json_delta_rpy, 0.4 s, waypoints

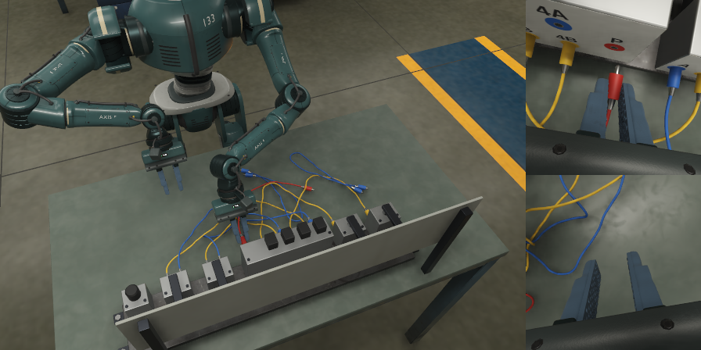R 421 -156 145, 50 1 -87, 2 -100 0, 28. L 603 -14 84, 51 2 -86, 1 -100 -1, 12. Base. Camera 1151 -148 1056, -59 21 -78, 34 94 0

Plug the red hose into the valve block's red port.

{"right": {"position": {"x": 0.0, "y": -0.1, "z": 0.0}}, "left": {"position": {"x": 0.7, "y": 2.1, "z": -0.9}, "rotation": {"roll": -0.1, "pitch": -0.1, "yaw": 0.1}, "grip": 0.00}}
